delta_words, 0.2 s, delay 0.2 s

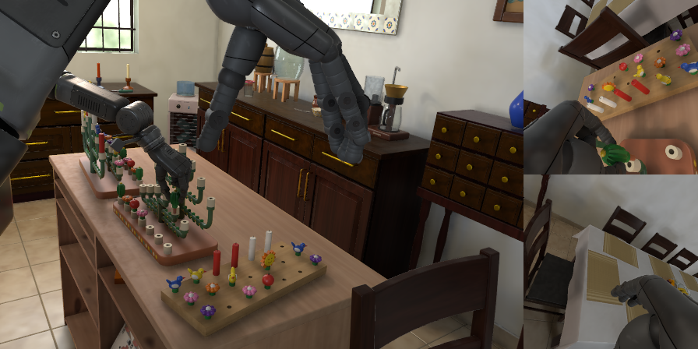R 22 102 378, 0 100 0, 98 0 17, 96, tips 15 -12 123, 21 106 124, 4 106 125, -13 107 122, -28 104 102. L -184 464 1081, 7 98 17, -93 0 36, 10, tips 15 -29 124, 15 -63 126, 6 -45 63, -10 -41 57, -22 -42 51. Base. Camera 637, 3 34 94, 100 -8 0

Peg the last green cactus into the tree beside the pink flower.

R right 0 tipaway 0 L left 67 down 38 away 53 tipaway 1 cw 3 close 10t501489497i501511497m500500500r500498499l500500500 B500500500
